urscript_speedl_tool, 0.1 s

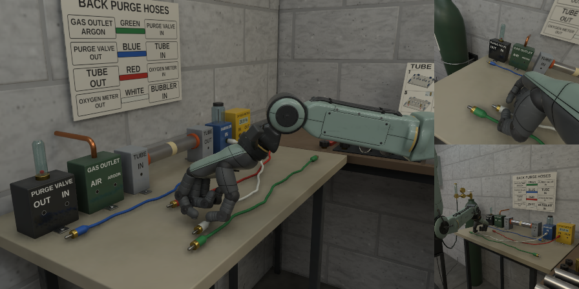R -34 332 685, -19 93 -32, -86 0 50, 6, tips 23 38 128, 24 74 130, 8 53 88, -13 48 79. Base. Camera 1207, 0 25 97, 100 1 0

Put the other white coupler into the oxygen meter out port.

speedl(in_tool([-0.011, -0.004, 0.054, 0.00, 0.00, 0.00]), a=5)
rq_move(240)
set_thumb([0.003, -0.024, 0.017])
set_index([0.003, 0.028, 0.017])
set_middle([0.000, 0.000, 0.000])
set_ring([0.000, -0.002, 0.014])
set_base([0.000, 0.000, 0.00])
